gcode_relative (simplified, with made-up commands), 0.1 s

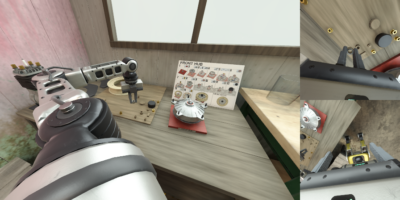R 340 25 488, 0 0 -100, 0 -100 0, 110. L 248 549 109, 0 1 -100, 98 -19 -1, 18. Base. Head 60 35. Camera 85 76 450, 42 71 -57, 86 -51 0

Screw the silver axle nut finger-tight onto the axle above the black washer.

T2 G91 G1 X17.8 Y-13.4 Z6.4 A0.0 B-0.1 C2.9 S0.0
